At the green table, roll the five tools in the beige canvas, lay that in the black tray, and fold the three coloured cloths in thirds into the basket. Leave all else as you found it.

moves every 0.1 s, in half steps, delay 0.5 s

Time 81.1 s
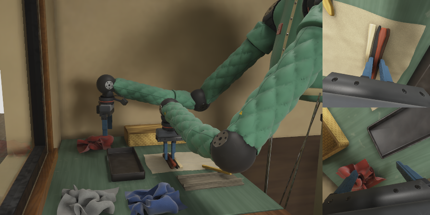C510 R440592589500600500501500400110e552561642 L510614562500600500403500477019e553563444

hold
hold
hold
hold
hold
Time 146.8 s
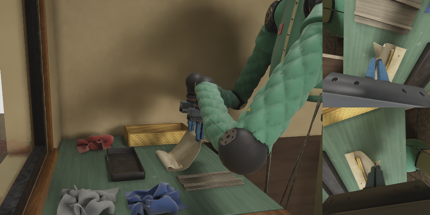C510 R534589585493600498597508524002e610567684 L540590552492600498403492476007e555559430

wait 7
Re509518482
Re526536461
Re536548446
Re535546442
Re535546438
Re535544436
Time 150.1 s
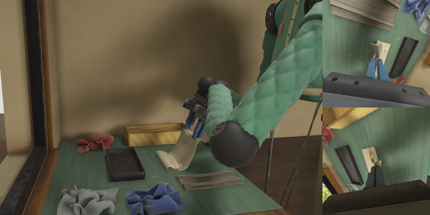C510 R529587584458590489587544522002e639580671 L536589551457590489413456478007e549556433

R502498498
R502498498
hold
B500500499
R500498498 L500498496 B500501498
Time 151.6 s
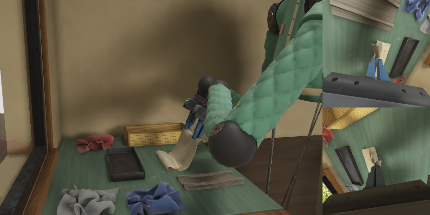C510 R529587584458590489587544521002e641580668 L536589551457590490413456478007e548556433

R481498483500494500500 L489498484500494500500 B495508483
R479498483500492500500 L489498484500492500500 B495509482
R477496481500492500500 L487496483500492502500 B494509480
R475496481500492502500e465508486 L487496483500492502500 B494509479
R477498481500492502500e467508485 L487496483500490500500 B494510478
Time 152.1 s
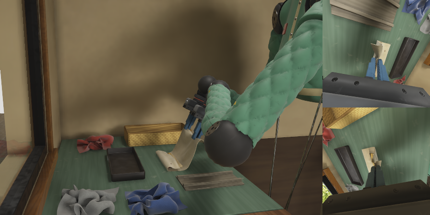C510 R529587584457590489587544522002e644581665 L536589551458590490413456478007e546556433

R477496479500490500500e463506488 L487498481500490500500 B494511478
R473496477500490500500 L485498479500490500500 B493511477
R473498477500490500500 L483498479500490500500 B493511476
R473496477500490502500 L483498479500490500500 B493511475
R473496477500490502500 L485498479500490500500e497490484 B493511475
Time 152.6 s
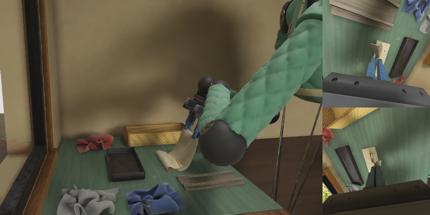C510 R529587584457590489587544521002e648583658 L536589551457590490413456478007e542555434

R471496477500490500500 L485498479500490500500e497490484 B492512475
R471498477500490500500 L483496479500490500500 B492512474
R471498475502490500500 L483496477500490500500 B493512474
R473498475502490502500 L483498479500490500500 B493512475
R469496477500490502500 L483500479500490500500 B493512475
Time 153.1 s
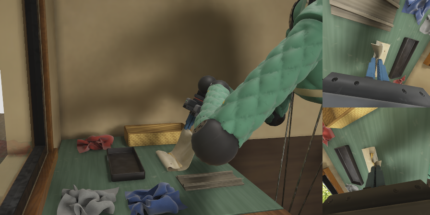C510 R529587584457590489587544522002e653583651 L536589550457590489413456478007e537554434

R471496477498490500500 L485498479500490500500 B493511474
R471496477500490500500 L483496479500490500500 B492511474
R473498477500490500500e461504486 L483496481500490500500 B492512475
R475496477500490502500 L485496481500490500500 B493512476
R473496477500492502500 L485498479500490500500 B493511476
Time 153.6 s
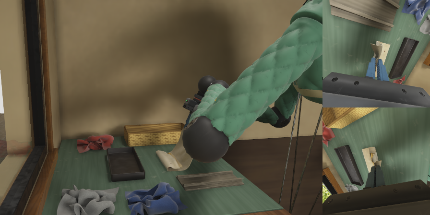C510 R529587583457590489587544522002e657583643 L536589550458590490413456478007e532553435

R471498479500492500500 L483498479500490502500 B493511476
R475496481500490500500 L485498481500490502500 B494511477
R475496481500490500500 L487498483500490500500 B494510477
R477498481500492500500 L487498483498492500500 B494510478
R479496483500492502500 L489496484498492500500 B494509480
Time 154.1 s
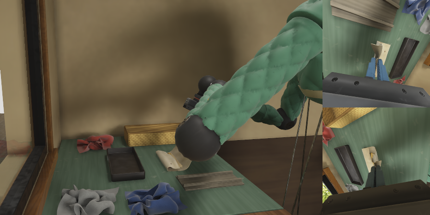C510 R529587583457590489587544522002e661584634 L536589550458590490413457478007e527553436

R479498483500492502500 L489496484500492500500 B494509481
R481498485500494500500 L489498486500492500500 B495508483
R483496487500494500500 L489498486500494500500 B495507484
R483496489500494500500e476500491 L489498488500494500500 B495507485
R485498489500494502500 L492496490500494500500 B496507485
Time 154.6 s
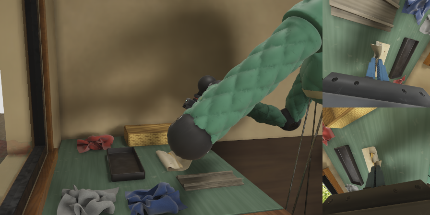C510 R529587583458590489587544522002e663583628 L536589550457590489413456478007e522553437

R485498487500496502500 L494496490 B496506486
R488498491500496500500 L494498490500496500500 B496505488
R492496492500496500500 L496498492500496500500 B497505490
R494496494500496500500 L496496494500496500500 B498504492
R494498494 L498498494 B498503493
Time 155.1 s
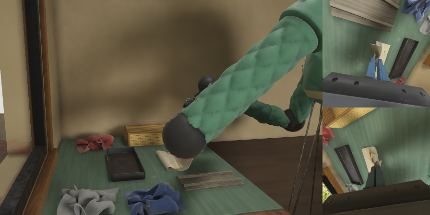C510 R529587583458590489587544522002e665583622 L536589550457590489413456478007e519552438

R494498496500498500500 L498498496500498500500 B498503494
L500496496 B499502496
R500496498 L502496496500498502500
R502496498500500502500
hold
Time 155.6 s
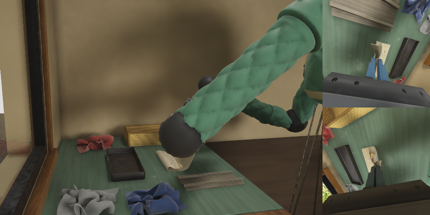C510 R529587583458590489587544522002e666582619 L536589550458590490413456478007e517552438

hold
hold
R488490499502500492500 L488490499502500492500
R472482497503500486500 L474484499503500484500
R460476498505500482500 L466482498503500480500
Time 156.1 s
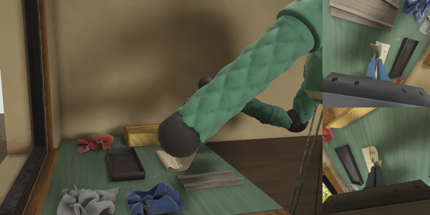C510 R529587583457590489587544522002e667582618 L536589550457590490413456478007e517552438

R464482498505500482500 L470484499503500482500
R480486499 L482486499504500490500
R496490500502500496500
hold
hold
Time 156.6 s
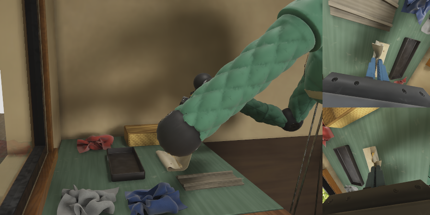C510 R524584583465593491591536522002e656580618 L531587550466593491409464477007e516550435

hold
hold
R500500502 L502500500
L502500502
hold
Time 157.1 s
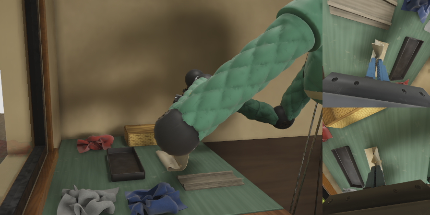C510 R521583583470595492592531523002e650578619 L529585550470595493408469477007e515548433

hold
hold
hold
R484496497502500496500 L486496497500500494500
R464494496504500490500 L468494493501500488500
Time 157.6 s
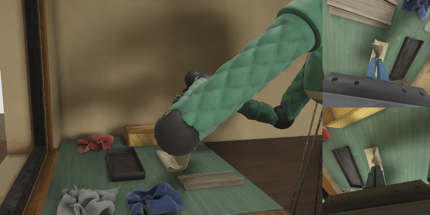C510 R521583583470595492592531523002e650578619 L529586550470595493408469477007e515549433

R454492492503500486500 L458494492503500484500
R458494494503500486500 L460496494503500486500
R460496494505500488500e433480483 L464496494503500486500
R462496494503500488500 L464496494503500488500
R462498494503500488500 L464498494503500488500
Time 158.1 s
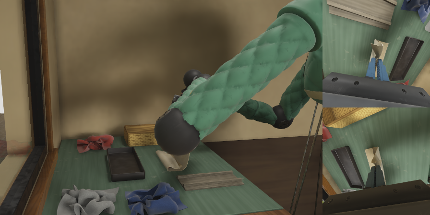C510 R519583582472596493593529523002e648578618 L527585549472596493407471477007e515548432

R462502494503500488500 L464502494503500488500
R462508496503500488500 L464508494503500488500
R462512494503500488500 L466512494501500488500
R462516496503500488500 L466514496501500488500
R466518496503500488500 L468516495503500488500
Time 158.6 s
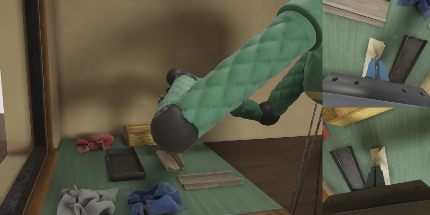C510 R506583580486599496596515524002e628572614 L515585547486599496404486476007e514544425

R466518496504500490500 L470518495504500490500
R468518493504502492500 L472518495504500490500
R470522495504502492500 L472522495502500490500
R472524495504500492500 L474524495502500492500
R474528497504500492500 L478526497502500492500
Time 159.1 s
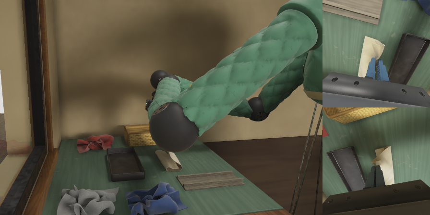C510 R495587579498600499597503525002e615566610 L505589546498600499403498476007e514542421

R478528497502500492500 L480526497502500492500
R486534499502500492500 L484528497504500492500
R490534498502500492500 L490530496504500492500
R494534498504500494500 L494532496502500494500
R496534498502500496500 L498530498500500496500
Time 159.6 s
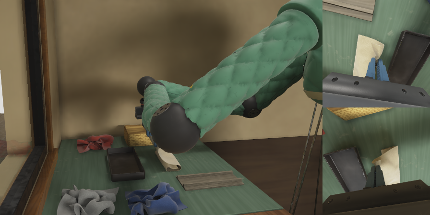C510 R487594577506600502597494524002e605561605 L497596545507600501403507476007e514542420

R500530500 L500528500500500498500
R502526502 L502524502
R502522502 L502520500
R502520500 L504518500
R504516500 L506516500
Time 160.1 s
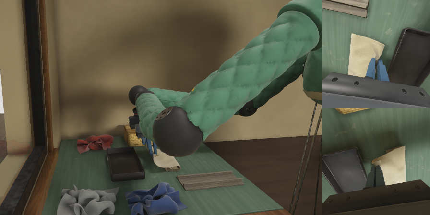C510 R483604576513599503596487524002e601559601 L494605544513599503404513476007e516545420

R506514502 L506512500
L504504500
L502500500
hold
hold
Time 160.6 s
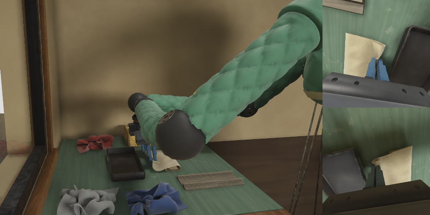C510 R483611576513599503596487524002e601560599 L494611544514599503404514476007e517547420

R502498500502500500514 L502496498500500500507
R500496500502498498518 L500496498500500500514
R500496498 L498496498e494496508
R500494498500500500517 L498494500
R502490500 L498488500
R502484500 L498484500500500500504
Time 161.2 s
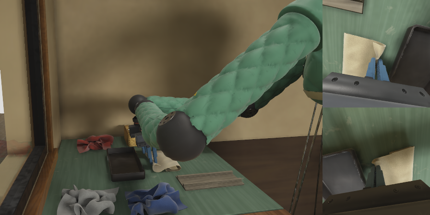C510 R484612577513599503596487524002e601560599 L494612544514599503404514476007e518547420

R502476498 L498476500
R502472498500500500508 L500472500500500500506
R504470498500500502500 L502470500500500502500
R508470500498500504510 L506470500500500504509
R512468499498500506500 L512468499498500506500
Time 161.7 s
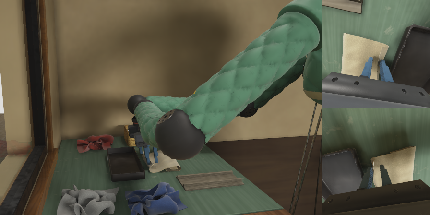C510 R483611576514599504596486524022e601559599 L493611544514599503404514476025e517546420

R514468499498500508500 L514468499498500508500
R512480501 L510478502498500506500
R508492502
hold
hold
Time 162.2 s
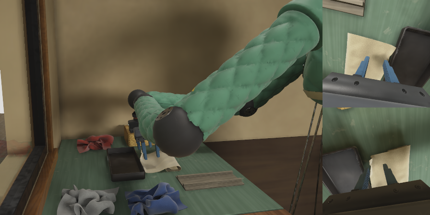C510 R484605576512599503596488524040e602559601 L493605543512599503404512476040e515544419

hold
L504496500
R504494502 L506494500
R506494502 L506494500
hold
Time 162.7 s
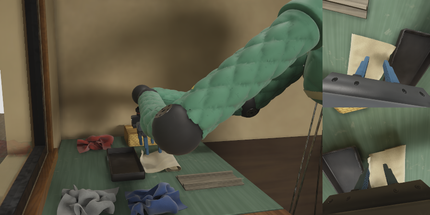C510 R485602576509600503597491524040e604560602 L494602543509600502403509476040e515543419

hold
hold
R520498501498500504513e510510496 L518500503500500504511
R538500504498500506526 L534502504498500506522
R548504506498500506500 L544502504498500506500
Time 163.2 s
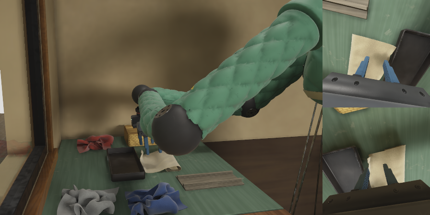C510 R486601576509600503597491524040e604561603 L495601543509600502403509476040e515543419

R548504506498500506535 L542502504498500506518
R548504504498500506500 L540504504498500506500
R546504504498500506513 L540506504498500506511
R544504504498500506500 L540506504498500506500
R544506506498500506500 L540504504498500506500
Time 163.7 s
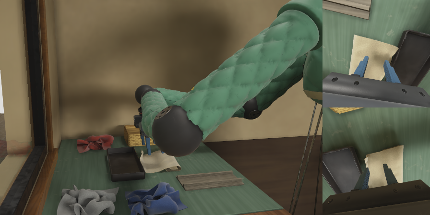C510 R490602576506600502597493524055e611565605 L499602544506600501403506476062e516544419

R528502503 L526500503
hold
R502496498
hold
hold
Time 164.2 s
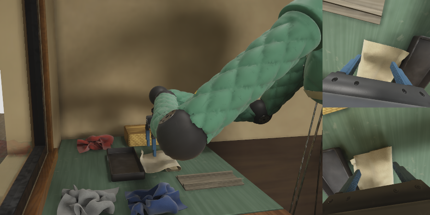C510 R502604577501600501597499524092e624571609 L509604545501600500403501476084e518547419

hold
R504506502 L504506502500500500497
R502518502498500500497 L504518504
R502524500 L502524504
R502522500 L500524502
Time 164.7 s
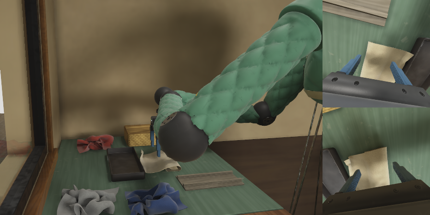C510 R504604578500600500597500524092e625572609 L511604545500600500403500476084e518547419

R502520500 L502520502
R502516500 L504516500
R502512500 L504512500
R502512500 L504512500
R502514500 L502514502
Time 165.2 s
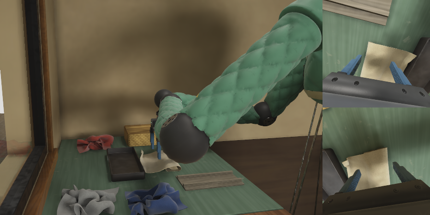C510 R504608578500600499597500524089e626573609 L511608546500600500403500476081e520549420

R502514500 L502514500
R502512502 L502512500
R502510500 L504510500
R504506500 L502506502
R504502500500500500497 L502500502500500500497
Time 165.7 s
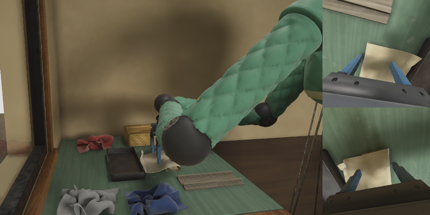C510 R504613578500600499597500524089e626573608 L511613546500600500403500476081e521550421

R504498502 L504496502
R504496502 L506496500500500500497
R506496502500500500497 L506498500500500500497
R506498500500500500497 L506498502500500502497
R506498500500500500497 L506498502500500502497
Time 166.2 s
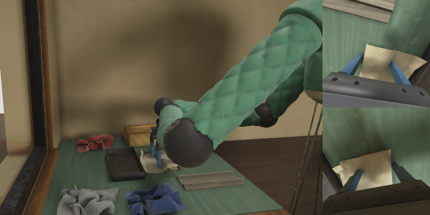C510 R504616578500600499597500524089e627574608 L511616546500600500403500476081e521551421

R506496502500500500497 L506496502500500500497
R506496502500500500497 L506496502500500500497
R506496502500500500497 L506496502500500500497
R506498500500500500497 L506498502500500500497
R504498502500500500497 L506496502500500500497
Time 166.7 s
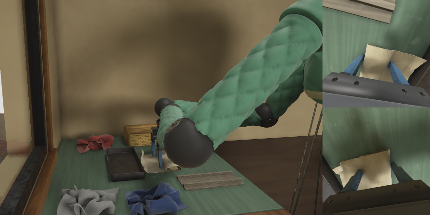C510 R505616578500600500597500524081e627574608 L512616546500600500403500476072e522552421

R504498502500500500497 L506496502500500500497
R506496502500500502497 L506496500500500500497
R506496500500500502497 L506498500500500500497
R506496502500500500497 L508498502500500500497
R506498502500500500497 L508498502500500500497
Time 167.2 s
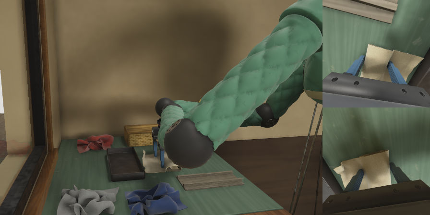C510 R506616578500600500597500524074e628574608 L513616546500600500403500476065e522552421

R506498502500500500497 L506496502500500500497
R504498502500500500497 L504496500500500500497
R502496502500500500497
R502498500500500500497 L502498500500500500497
R502498500500500500497
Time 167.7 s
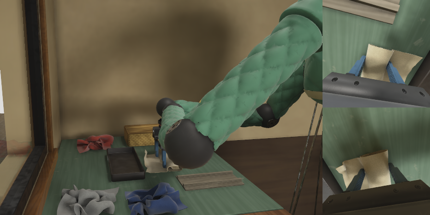C510 R506616578500600500597500524066e629574609 L514616546500600500403500476057e522552421

R502498500500500500497 L502498500500500502497
hold
R504496500500500500497 L502498500500500500497
hold
R502498502500500500497 L502496500500500500497
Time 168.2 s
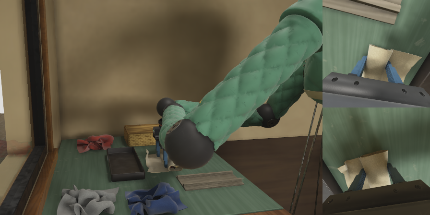C510 R507616578500600500597500524059e629574609 L514616546500600500403500476053e522552421

R502498502
R502496500500500500497
L502498502
R502498500500500500497
R502498500
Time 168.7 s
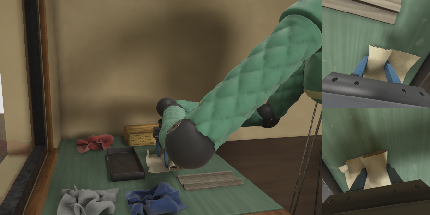C510 R507616578500600500597500524052e629574609 L514616546500600500403500476045e522552421

R502498500500500500497
hold
hold
hold
hold
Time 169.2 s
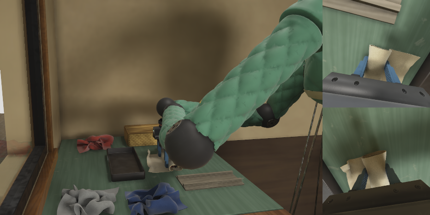C510 R507616578500600500597500524048e629574609 L514616547500600500403500476045e522552421

hold
hold
hold
hold
hold
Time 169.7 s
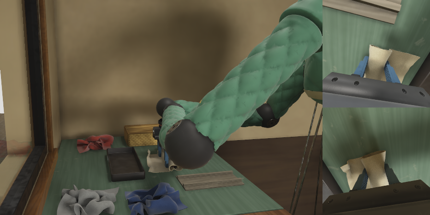C510 R507616578500600500597500524045e629574609 L514616547500600500403500476044e522552421

hold
hold
hold
hold
hold
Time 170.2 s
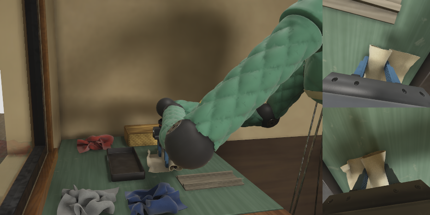C510 R507616578500600500597500524045e629574609 L514616547500600500403500476044e522552421

hold
hold
hold
hold
hold
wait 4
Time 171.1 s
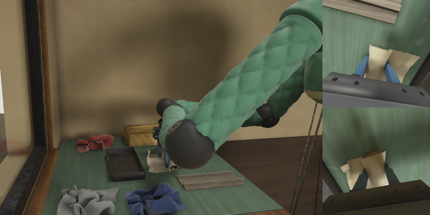C510 R507616578500600500597500524045e629574609 L514616547500600500403500476044e522552421

hold
hold
hold
hold
hold
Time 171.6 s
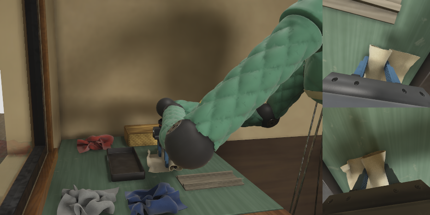C510 R507616578500600500597500524045e629574609 L514616547500600500403500476044e522552421

hold
hold
hold
hold
hold
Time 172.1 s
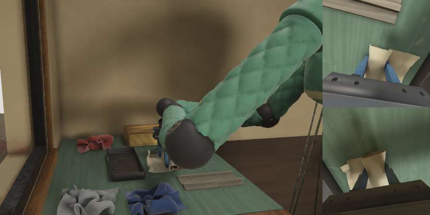C510 R507616578500600500597500524045e629574609 L514616547500600500403500476044e522552421

hold
hold
hold
hold
hold
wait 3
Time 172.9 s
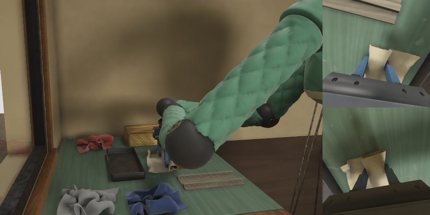C510 R507616578500600500597500524045e629574609 L514616547500600500403500476044e522552421

hold
hold
hold
hold
hold
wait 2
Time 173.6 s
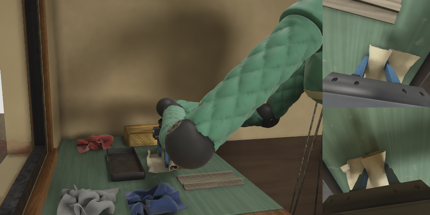C510 R507616578500600500597500524045e629574609 L514616547500600500403500476044e522552421

hold
hold
hold
hold
hold
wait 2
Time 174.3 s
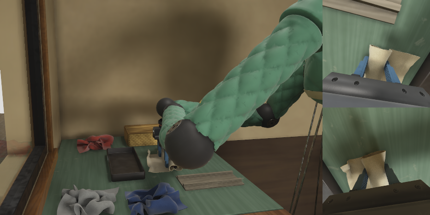C510 R507616578500600500597500524045e629574609 L514616547500600500403500476044e522552421

hold
hold
hold
hold
hold
hold
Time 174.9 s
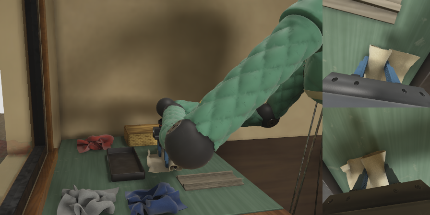C510 R507616578500600500597500524045e629574609 L514616547500600500403500476044e522552421

hold
hold
hold
hold
hold
hold
